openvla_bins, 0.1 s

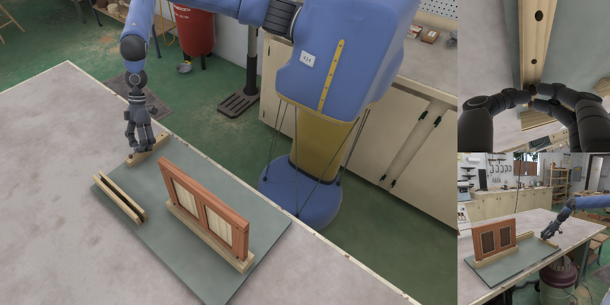R -335 -8 1104, -6 94 32, 73 26 -63, 3, tips 0 -15 158, 15 13 160, -15 9 159. Base. Camera 890, -3 -64 -77

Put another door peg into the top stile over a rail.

128 121 119 128 126 127 0 128 128 128 128 128 128 128 128 128 128 128 128
